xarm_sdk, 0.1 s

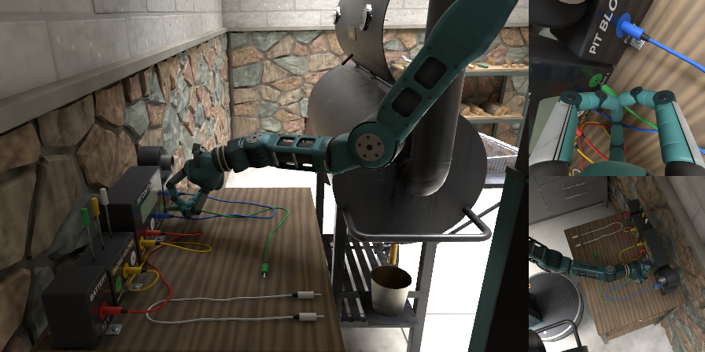R 617 -276 918, 56 -10 -82, -82 9 -57, 0, tips 0 -4 134, 9 5 139, -9 5 139. Base. Camera 493 626 1354, -8 -93 -37, -100 9 -2
arm.set_servo_cartesian([617.1, -276.2, 918.5, -145.2, -2.1, -97.6])
arm.set_gripper_position(0)
arm.move_thumb(0.0, -4.2, 134.3)
arm.move_index(8.7, 5.0, 138.6)
arm.move_middle(-8.7, 5.0, 138.6)
base.move(0.0, 0.0, 0.0)

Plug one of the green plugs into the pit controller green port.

arm.set_servo_cartesian([622.1, -277.1, 918.8, -145.4, -2.3, -98.0])
arm.set_gripper_position(157)
arm.move_thumb(0.0, 14.3, 116.5)
arm.move_index(-22.3, -13.0, 99.6)
arm.move_middle(22.3, -13.0, 99.6)
